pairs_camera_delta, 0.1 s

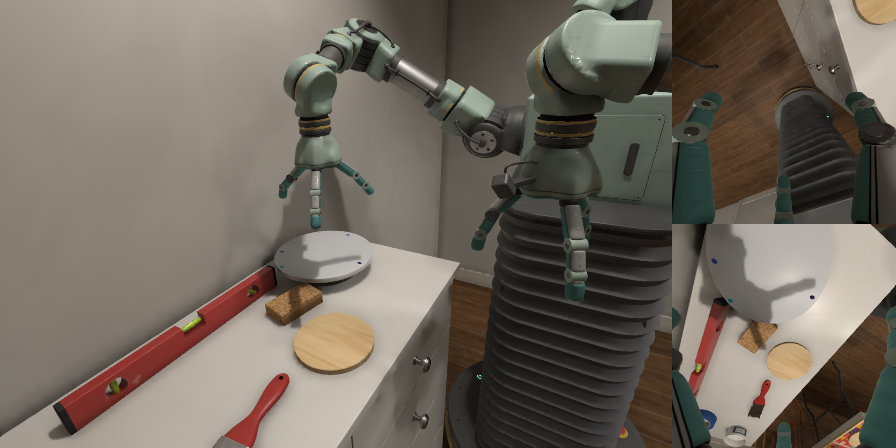R -26 -32 722, 8 91 40, 82 17 -55, 142, tips 0 -109 127, 95 55 129, -95 55 129. L 277 40 475, 8 91 40, -82 -17 54, 142, tips 0 82 147, 71 -41 147, -71 -41 147. Camera 471, -8 -91 -40

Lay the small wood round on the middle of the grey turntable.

R: position x=+1 y=+5 z=-1 rotation rx=-0.4 ry=-0.1 rz=-0.8 thumb thumb_x=+0 thumb_y=+5 thumb_z=+5 index index_x=-4 index_y=-2 index_z=+3 middle middle_x=+4 middle_y=-2 middle_z=+3 | L: position x=+0 y=+0 z=+0 rotation rx=+0.0 ry=+0.0 rz=+0.1
